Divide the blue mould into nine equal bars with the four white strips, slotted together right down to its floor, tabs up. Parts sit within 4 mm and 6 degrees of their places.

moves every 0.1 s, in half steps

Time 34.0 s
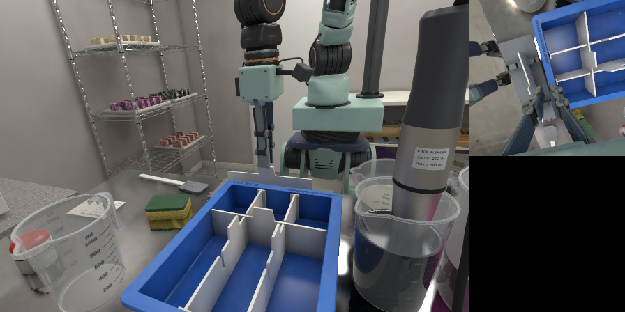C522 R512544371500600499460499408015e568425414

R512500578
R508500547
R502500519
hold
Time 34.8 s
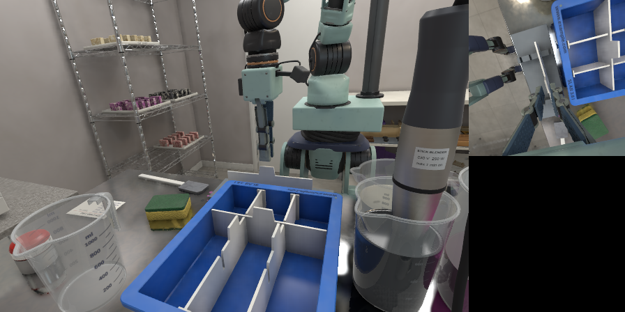C522 R513547380500600500461500408015e569421420

R500542500
R500542500
R500534500
R500524500
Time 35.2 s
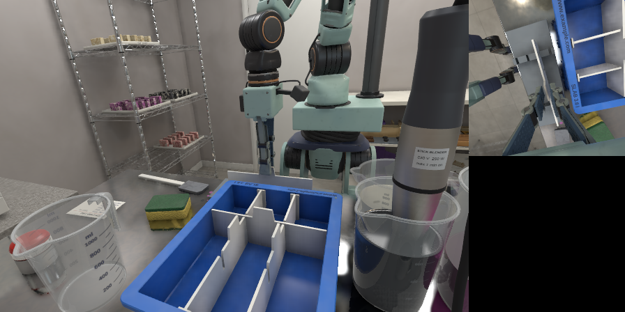C522 R513555379500600501461501408015e566425415

R500510500
hold
hold
R500500500500500500485
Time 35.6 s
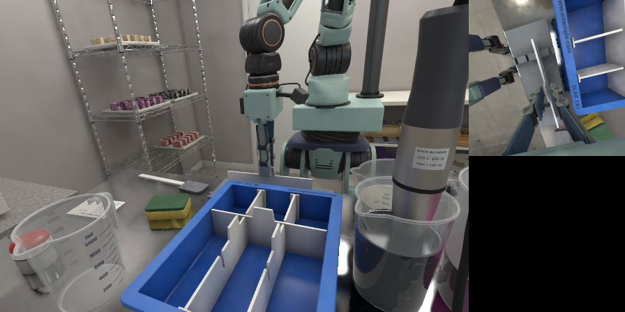C522 R513555379500600500461500408015e566425414

hold
hold
hold
hold
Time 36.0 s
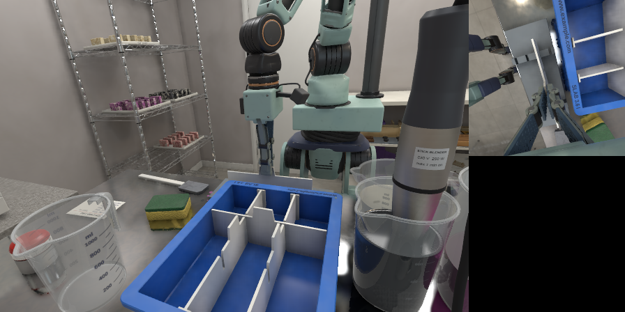C522 R513556380500600500461500408003e566425414

hold
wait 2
R500468500
R501432497
R501406497
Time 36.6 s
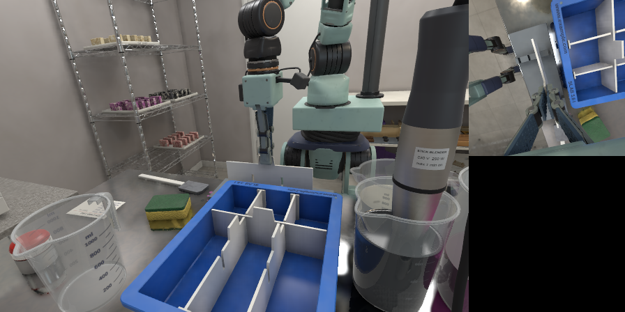C522 R513546379500600500461500408003e568422419

R498402490
R487424458e512498503
R479454422
R474484397501502502500
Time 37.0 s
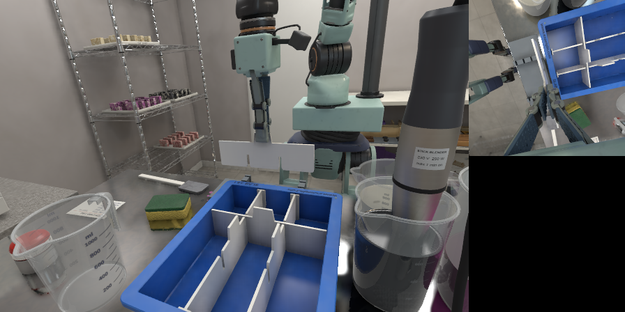C522 R511532370500600500461500408003e570421420

R471500394
R471502394
R473502394497502499500
R473504394
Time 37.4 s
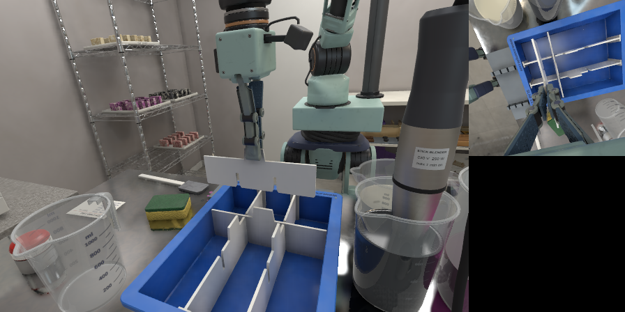C522 R504531345500600501459501409003e566433403

R471504394
R470504393496500502500
R472504396
R477508412
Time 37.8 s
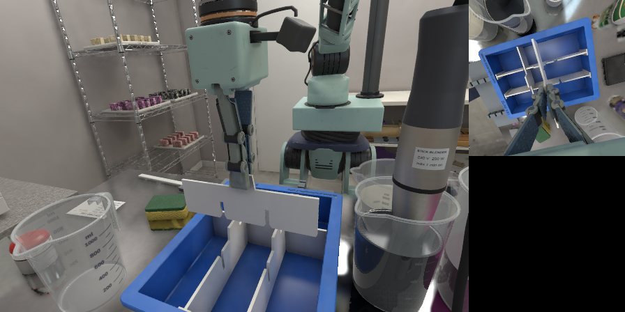C522 R498532322500600501459500409003e556450390

R482510433
R489508463
R497502488
hold
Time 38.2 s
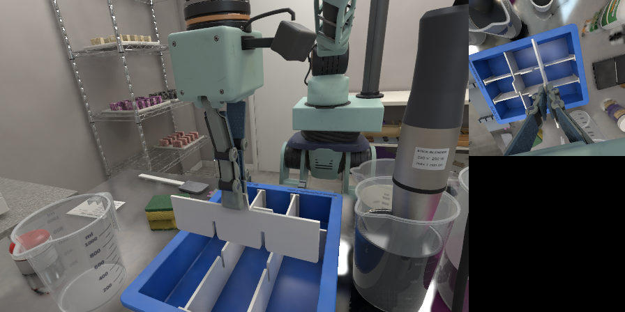C522 R496534315500600500459500409003e550459385

hold
R501516497
R503528497
R504530498
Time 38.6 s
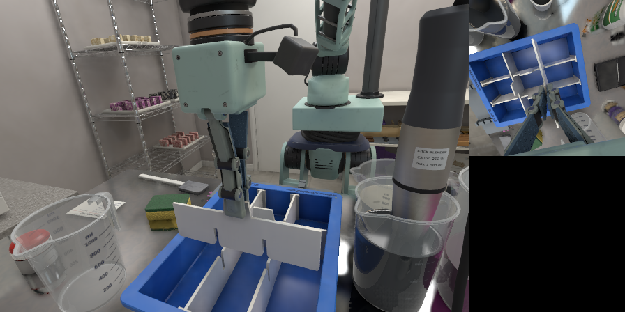C522 R497537315500600499459499409003e550460385

R502522499
R498520501
R498520501
R500522500
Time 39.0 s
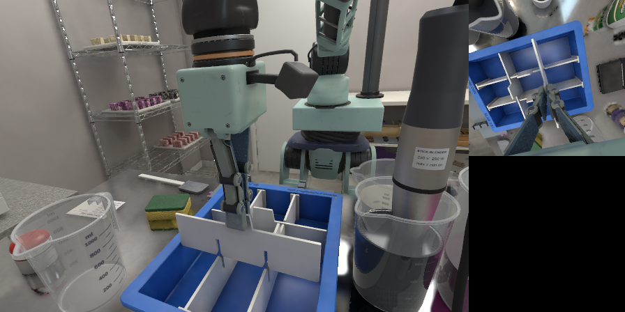C522 R497542315500600499459499409003e550461384

R502524499
R500532500
R500538500
R500540500
